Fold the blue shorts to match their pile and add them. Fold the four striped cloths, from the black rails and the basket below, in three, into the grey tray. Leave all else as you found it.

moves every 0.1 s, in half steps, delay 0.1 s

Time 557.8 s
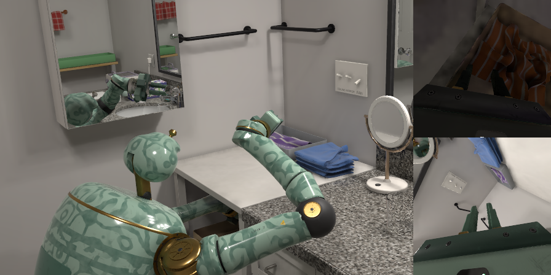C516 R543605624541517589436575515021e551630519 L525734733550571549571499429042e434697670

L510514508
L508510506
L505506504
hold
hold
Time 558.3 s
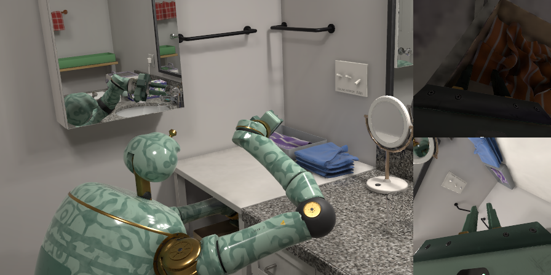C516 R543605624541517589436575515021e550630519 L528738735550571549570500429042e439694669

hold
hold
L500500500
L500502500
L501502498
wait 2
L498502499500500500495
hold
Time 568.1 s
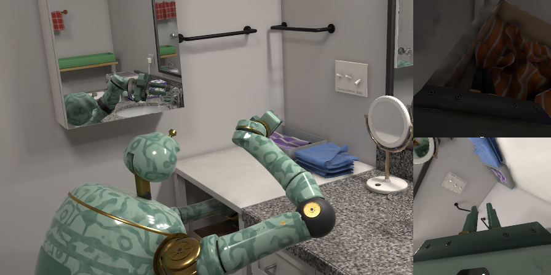C516 R543605624541517589436575515021e551630519 L528738735551570550570500429002e439694669

R498498499498500499500 L485462483497498497500
L478456476499498493500
R498498499500500500500 L471460466497496486500
L465464459497494481500
L459468457498494480500
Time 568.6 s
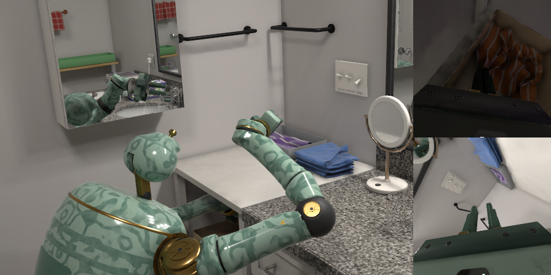C516 R543605624541517589436576515021e550630519 L523729729554568550571494430002e429701670

L456474456498494480500e436542487
L454480455495494485500e442538483
R499500497 L452484454496496490500
L451490456495496491500
L450492458493494491500
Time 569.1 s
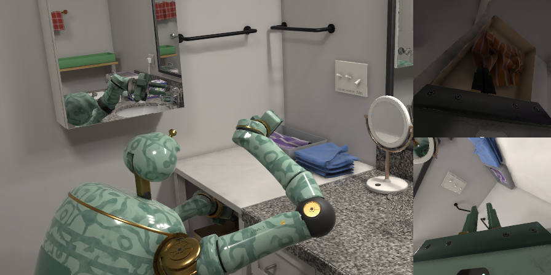C516 R543605624541517589436575515021e550630519 L512723717562560551573481434002e411711667

L449492455493496491500
L449490457492496492500
L449490457492496492500e450518479
L449490457494496493500
L449488457492494494500
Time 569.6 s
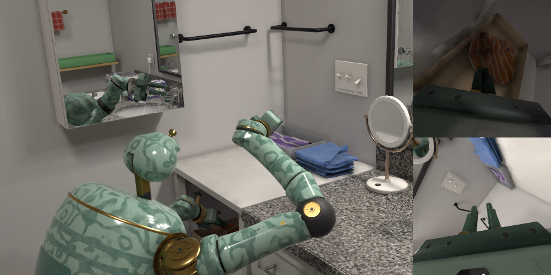C516 R543605624541517589436575515021e550630519 L498721705564558550573471439002e397716663

L449486455488494497500
L449486455487494501500
L449486455487494501500e470504488
L454484459487496501500e475504487
R498498499 L457484463488496502500
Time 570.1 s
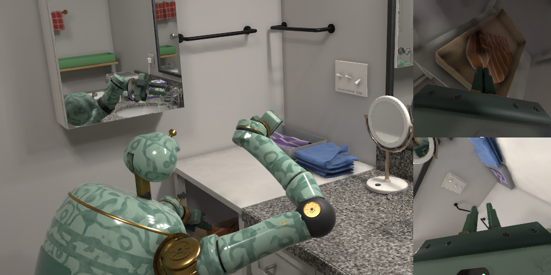C516 R543605624541517589436575515021e550630519 L484717693563561547576464446002e385718659

L465488470490496502500
L475492477493496501500
L488496488496498500500
hold
hold
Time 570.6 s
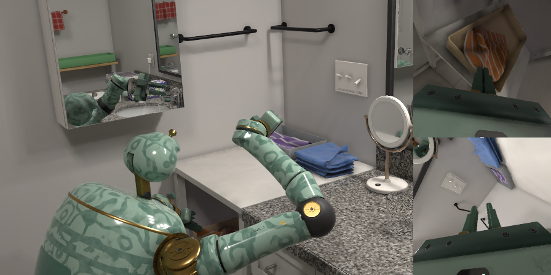C516 R543605624541517589436575515021e550630519 L476715685562565544577460451002e381718658

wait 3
R498500499
hold
Re499498497 Le499496493
hold
R499498497e497494492 L499500497e494488489
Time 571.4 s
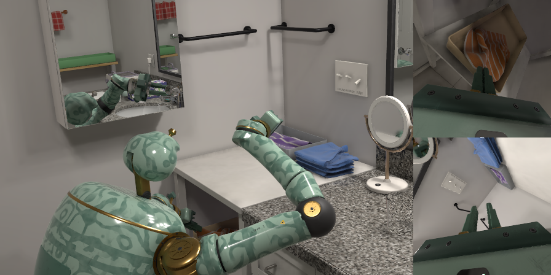C516 R543605624541517589436575515021e550630519 L476714686562565544577460451002e381717657

Re497492492 Le490484487
R498498499e497492492 Le490482487
R500502500e497492492 Le490484487
Re495490491 Le491480485
Re495488491 Le491478485
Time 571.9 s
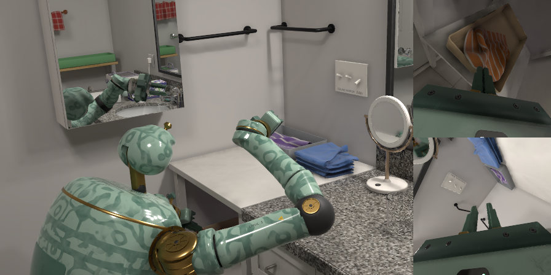C516 R543605624541517589436575515021e549628517 L476715686562565544577460451002e379713654

Re493488491 L498500499e490476483
Re494486489 Le490474483
Re492484488 Le490470483
Re492484488 Le490468483
Re492484488 Le490466483
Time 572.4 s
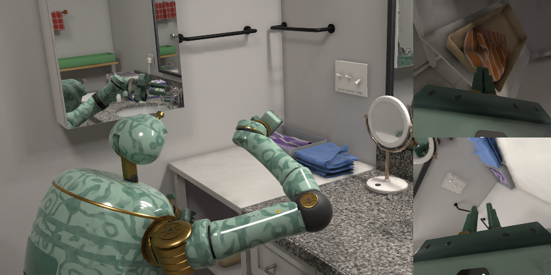C516 R543605624541517589436576515021e548624514 L477715686562565544577460451002e376706650

Re489484489 Le491466481
Re489482489 Le492464482
Re489482489 L499500497e494464482
Re489482489 Le494464482
Re489482489 Le495464485
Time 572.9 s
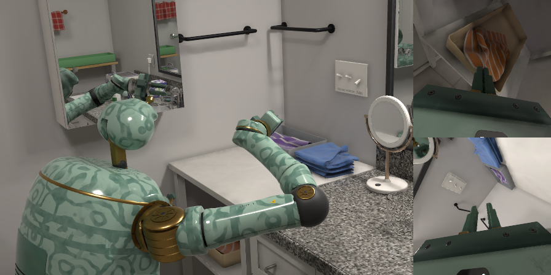C516 R543605624541517589436576515021e545619511 L477715686562565544577460451002e374697645

Re489482491 Le497462486
R498498499e489480491 Le497462486
Re489480491 Le500462485
Re487480490 Le500462485
R500498500e487480490 Le502462486
